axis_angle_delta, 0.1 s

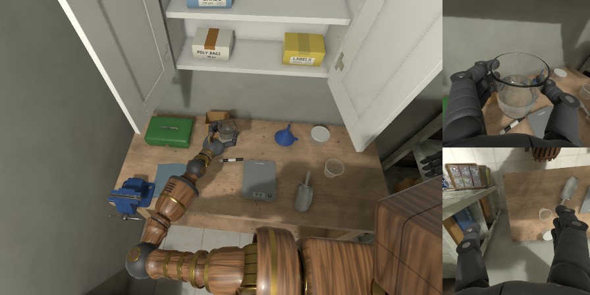R 436 -369 449, 0 0 -100, 0 100 0, 126, tips 0 -75 145, 23 74 147, 0 74 147, -23 74 147. L 611 376 321, 91 -40 -14, -40 -91 0, 65, tips 0 46 145, 23 -37 147, 0 -37 147, -23 -37 147. Camera 26 314 1145, 51 8 -85, 11 -99 -2

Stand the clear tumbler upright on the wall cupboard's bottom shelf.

right position: -0.1 0.0 0.0
left position: 1.5 -1.5 4.8; rotation: -0.25 -0.08 -0.97 0.3; gripper: 5.0; thumb: 0.0 -3.0 -0.6; index: 0.0 1.9 -0.3; middle: 0.0 1.9 -0.3; ring: 0.0 1.9 -0.3
